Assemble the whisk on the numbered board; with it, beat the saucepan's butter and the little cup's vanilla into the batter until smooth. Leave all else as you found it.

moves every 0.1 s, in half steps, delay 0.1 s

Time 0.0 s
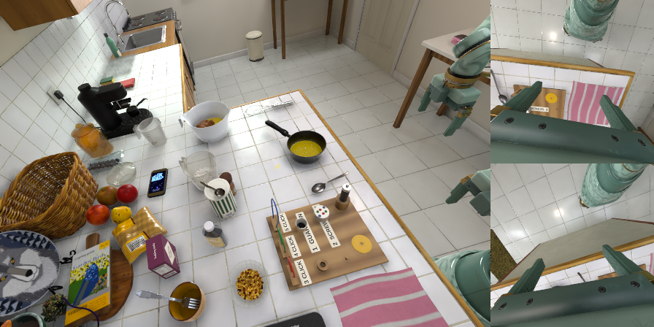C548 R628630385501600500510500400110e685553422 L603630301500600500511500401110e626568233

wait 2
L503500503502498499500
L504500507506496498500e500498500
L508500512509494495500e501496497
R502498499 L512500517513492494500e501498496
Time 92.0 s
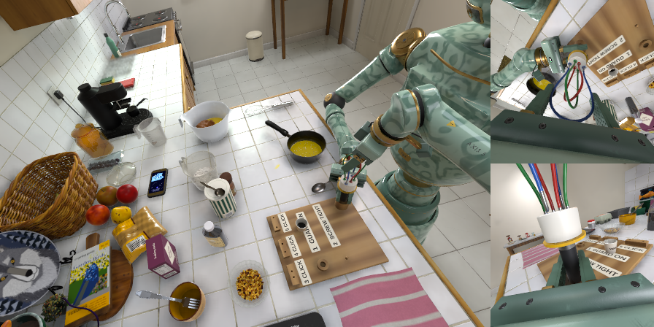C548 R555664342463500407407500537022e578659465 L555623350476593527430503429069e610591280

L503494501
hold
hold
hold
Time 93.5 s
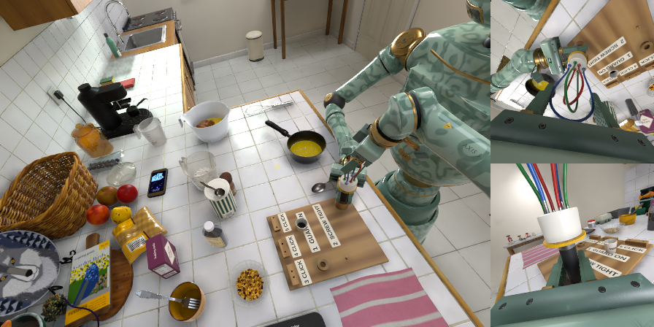C548 R555664342463500407407500537022e578659465 L556626351476593527431503428069e610592280

L500508500
L503506501
hold
L500498500
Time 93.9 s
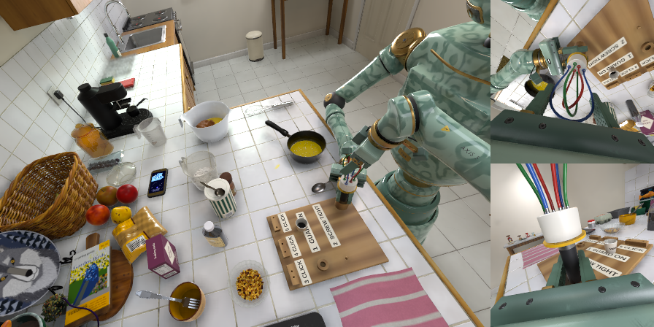C548 R555664342463500407407500537022e578659465 L556627351476593527431503428069e610593279

L500498500
hold
hold
hold
hold
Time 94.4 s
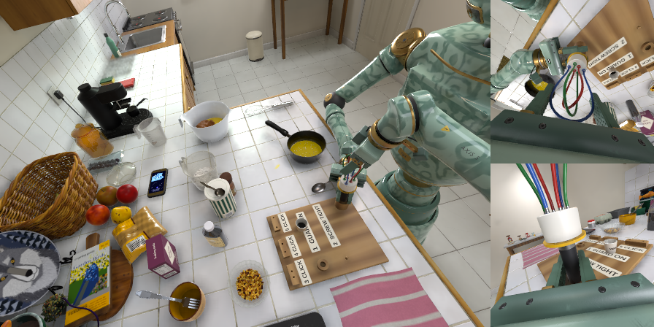C548 R555664342463500407407500537022e578659465 L555627351476593527431503428069e610593280

L501504502
L503510501
L503514501
L500520500
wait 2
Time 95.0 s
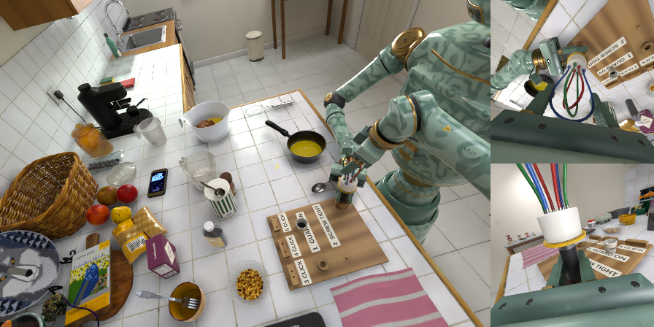C548 R555664342463501407407500537022e578659465 L556627351475593527431502428069e610593279

hold
L501524502
L501526502
hold
hold
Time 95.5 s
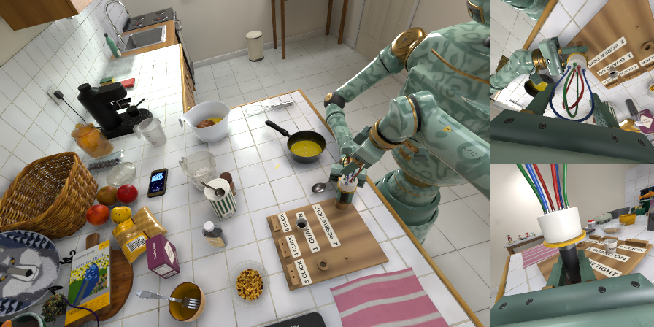C548 R555664342463501407407500537022e577659465 L556628350475593527431502428069e610593279

L499516503
L499508503
L500500500
L501494502
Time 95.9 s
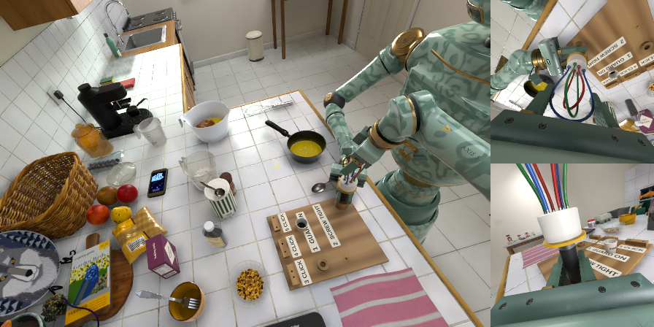C548 R555664342463501407407500537022e577658465 L555628350475593526431502428069e610593279

L503492501
hold
hold
hold
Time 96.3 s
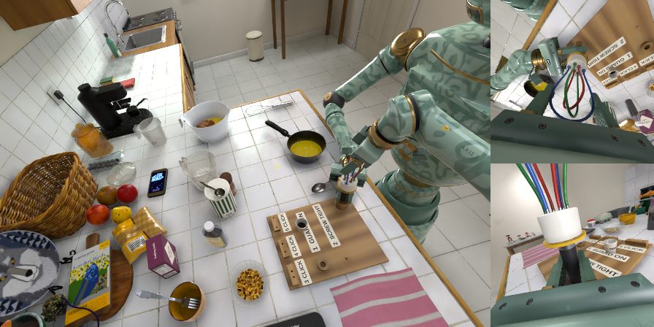C548 R555664342463501407407500537022e577658465 L555627351475593526431502428069e610592280

L500500500500500500500
hold
L502498499
hold
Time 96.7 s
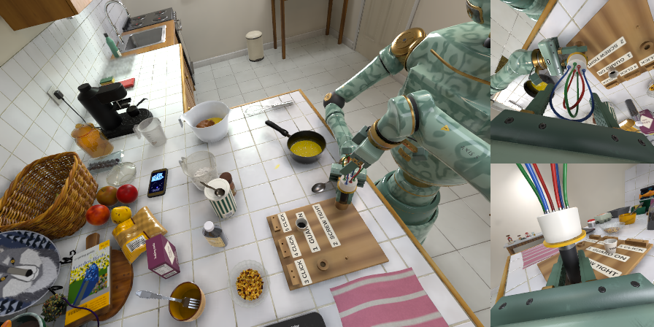C548 R555664342463501407407500537022e577658465 L555628351475593526431502428069e610593280

L502498499500500500513
hold
hold
hold
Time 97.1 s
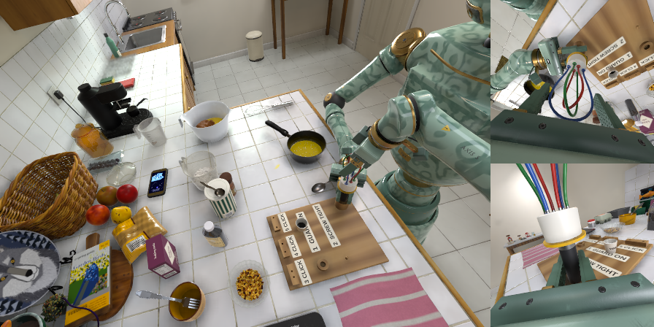C548 R555664342463501407407500537022e578659465 L555627350475593526431502428082e610592279

L501498502
L501488502502500499500
L501474502502500499495
L500454500
L499434496500500500486
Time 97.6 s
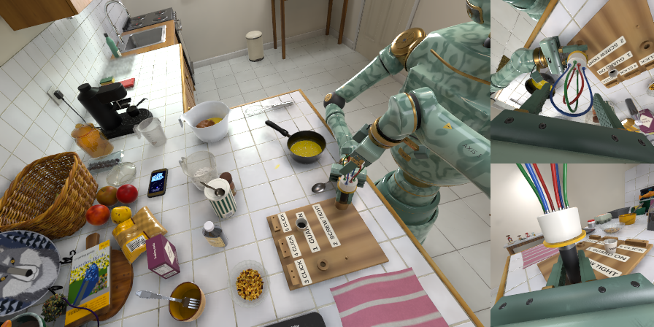C548 R555664342463500407407500537022e578659465 L555624351476593527431503428077e610590280

L487424485501498502500
L471412470504498505490
L459434453504498505500
L446454440504498507500
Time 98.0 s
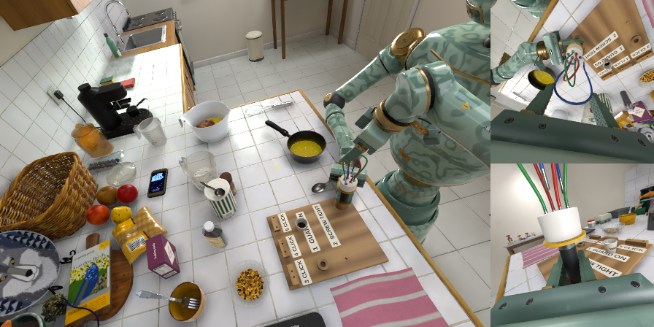C548 R555664342463500407407500537023e578659465 L551608346474592528431503428069e611583281

L442492439506496511500
L439530436503494516500
L451576453504496513500
L465600472506496513500
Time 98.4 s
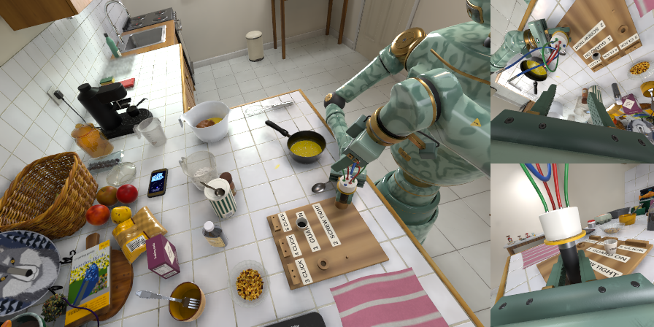C548 R555664342463500407407500537023e578659465 L540609335469589533432504426059e611591279

L478584484
L491540492
hold
L503500503499500503500
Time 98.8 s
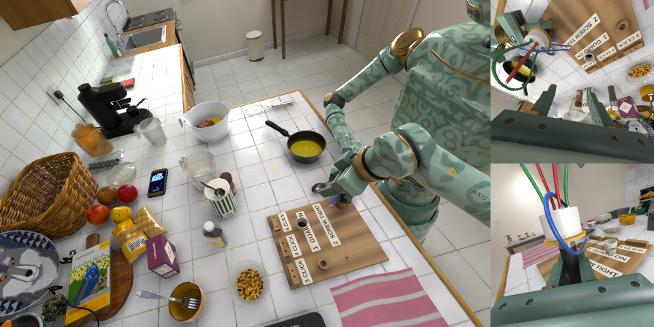C548 R555664342463500407407500537023e578659465 L536623332464587535433502425059e613599276

hold
hold
L501496510492506501489
L502490525482514502479
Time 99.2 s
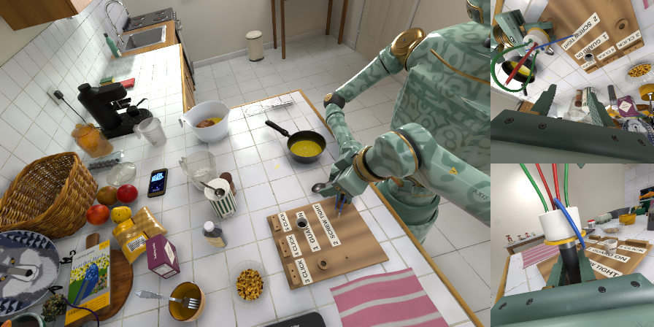C548 R555664342463500407407500537023e578659465 L536623332464587534433501426059e612598277

L502482544468524504500
L501476559456532508491
L500474570448538509500
L503474573446540508494
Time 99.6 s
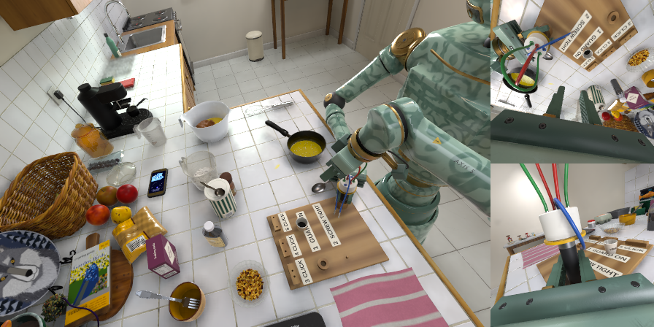C548 R555664342463500407407500537023e578659465 L536619342465592518421481442029e603590287

L514482567446540503500
L527494563448540501495
L542512556448540496500
L554524547449538494500
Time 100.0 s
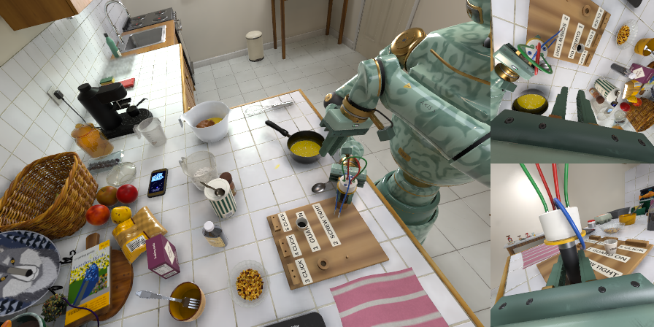C548 R555664342463500407407500537023e578659465 L540617356464593492410463479018e596580302

L558532542454534490500
L556536536459530491500
L547542522468522492500
L539546508479514494497
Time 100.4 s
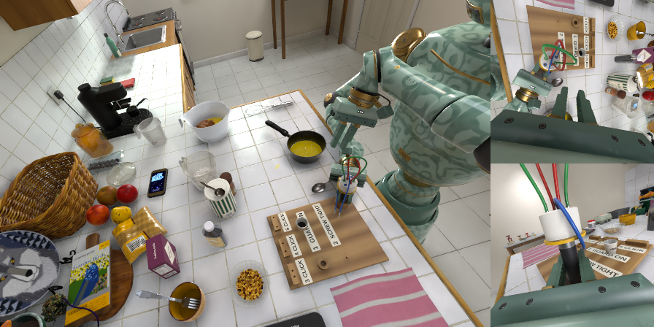C548 R555664342463500407407500537023e578659465 L551624364464589471407467513018e593575312

L528550495491508497500
L521554487
L517554482e494538477
L516548484e494540477
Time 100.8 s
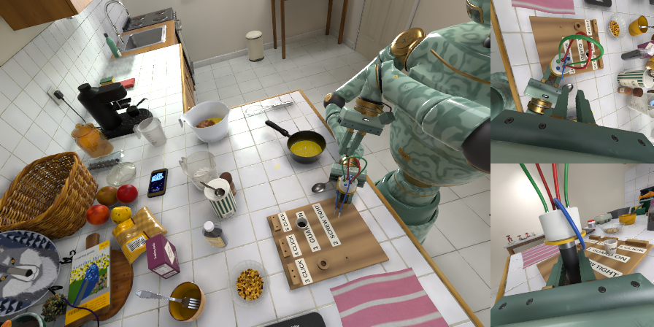C548 R555664342463500407407500537023e578659465 L557635362464587466407470520015e591580310

L513536489e496530487
L510524492e499516490
Le501504496
hold
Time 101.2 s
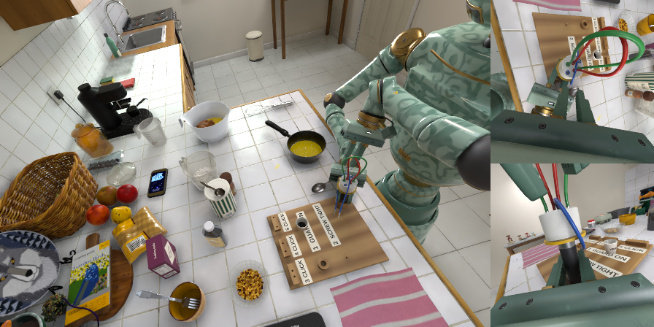C548 R555664342463500407407500537023e578659465 L559642360464587467407470520015e591584308

hold
hold
hold
L499504498
L497510497501498502497
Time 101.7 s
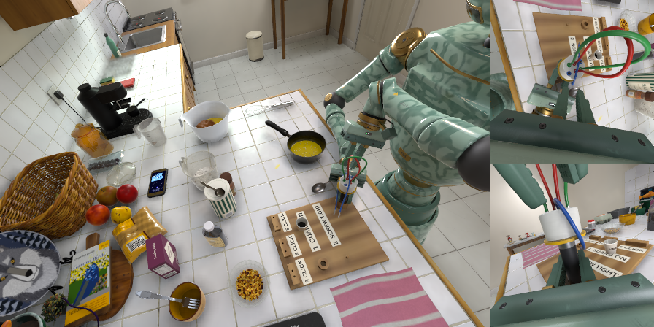C548 R555664342463500407407500537023e578659465 L559642360465587467407470520015e591584308

L494518494
L491520492501498502500
L493518492
L496512493501500502500
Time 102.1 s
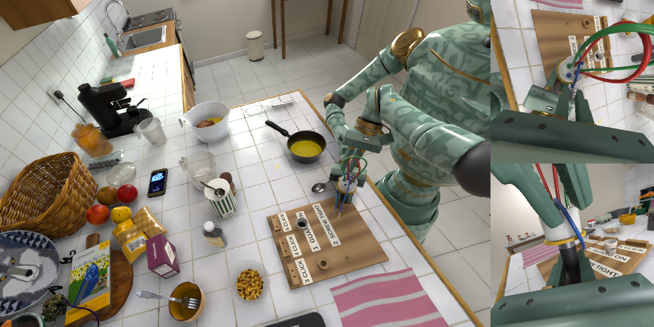C548 R555664342463500407407500537023e578659465 L557646358464587467407469518012e590587307

L497506497501500502500
hold
hold
hold
L502502499
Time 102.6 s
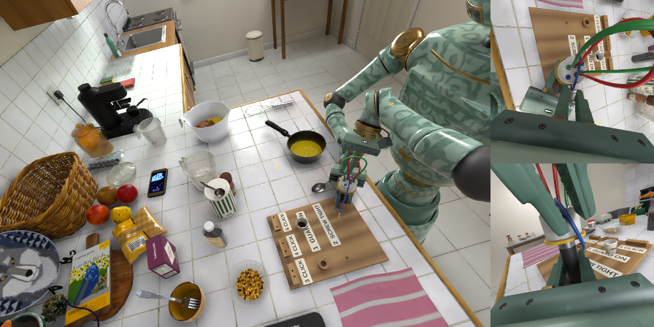C548 R555664342463500407407500537023e578659465 L556647358464587467407468518012e590588307

L499506498
L499508498
L499508496
L497506497
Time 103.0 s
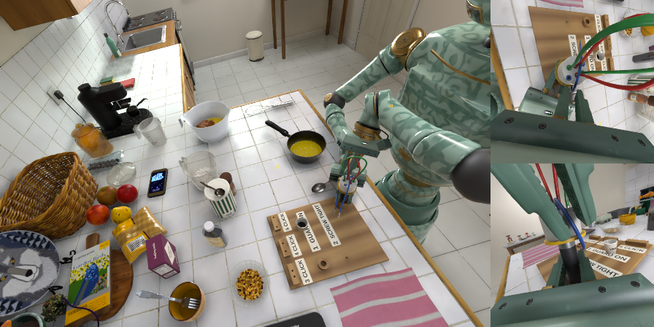C548 R555664342463500407407500537023e578659465 L556649357464587467407468518012e590590306

L497506497
L497506499
hold
L500502500
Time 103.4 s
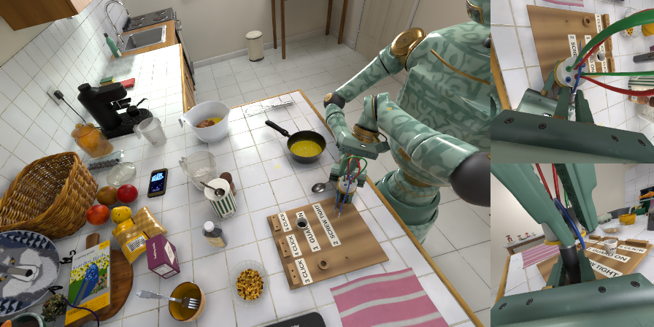C548 R555664342463500407407500537023e578659465 L555650357464587467407468518012e590591306

hold
hold
hold
L502498499501500502496
hold
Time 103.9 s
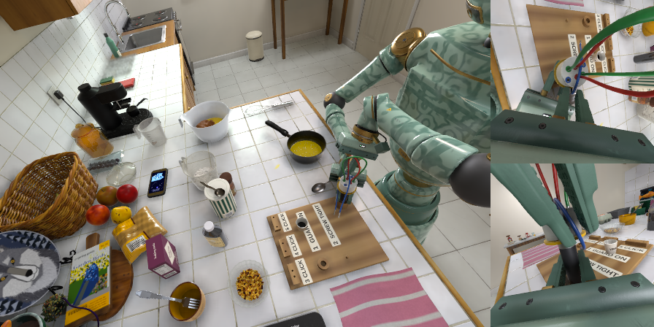C548 R555664342463500407407500537023e578659465 L555650357463587467407468518010e590591306

L503500501500500500497
L501500502500500500497
hold
hold
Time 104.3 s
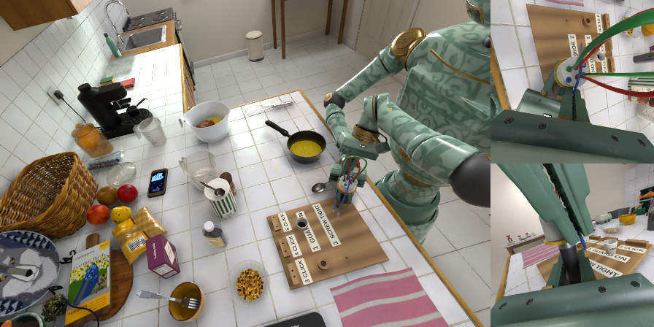C548 R555664342463500407407500537023e578659465 L555650357463587467407467518003e590591306

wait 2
L501492504503502503500
L503484508506506506500
L504476513508510512500
L508472516510512516500
